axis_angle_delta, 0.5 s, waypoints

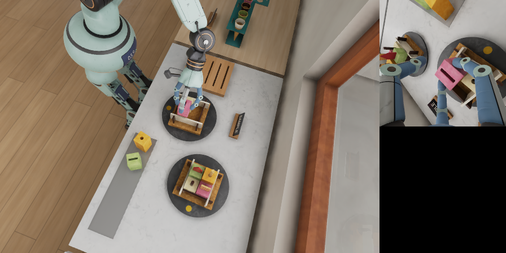R 440 -260 969, 1 -57 -82, -3 82 -57, 54, tips 0 -42 147, 27 14 149, -28 14 149. Base. Camera 556 -676 1734, -8 40 -91, 94 34 7

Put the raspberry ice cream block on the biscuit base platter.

position: 0.0 0.4 -1.1; rotation: -0.23 -0.68 0.69 0.1; gripper: 3.9; thumb: 0.0 0.0 0.0; index: -0.9 -0.1 -0.2; middle: 0.9 -0.1 -0.2
base: 0.0 0.0 0.0
